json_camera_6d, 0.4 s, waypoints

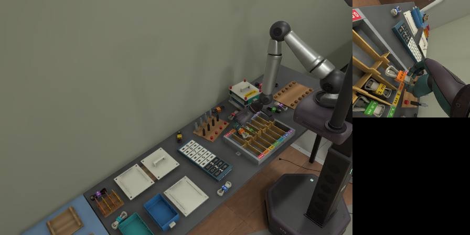R 367 53 1672, -18 46 87, -79 46 -41, 22, tips 15 29 124, 24 66 125, 6 66 124, -10 42 56, -22 42 51. Base. Camera 1298, -12 -74 -66
{"arm": {"position": [0.367, 0.053, 1.672], "rotation": [0.584, 0.761, -0.282, -0.791, 0.455, -0.408], "gripper": 0.022, "thumb": [0.015, 0.029, 0.124], "index": [0.024, 0.066, 0.125], "middle": [0.006, 0.066, 0.124], "ring": [-0.010, 0.042, 0.056], "little": [-0.022, 0.042, 0.051]}, "base": [0.000, 0.000, 0.000]}

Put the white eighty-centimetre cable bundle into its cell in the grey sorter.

{"arm": {"position": [0.371, 0.073, 1.688], "rotation": [0.590, 0.757, -0.280, -0.786, 0.460, -0.413], "gripper": 0.007, "thumb": [0.018, 0.055, 0.115], "index": [0.022, 0.052, 0.120], "middle": [0.006, 0.054, 0.120], "ring": [-0.011, 0.042, 0.057], "little": [-0.022, 0.042, 0.050]}, "base": [0.000, 0.000, 0.000]}
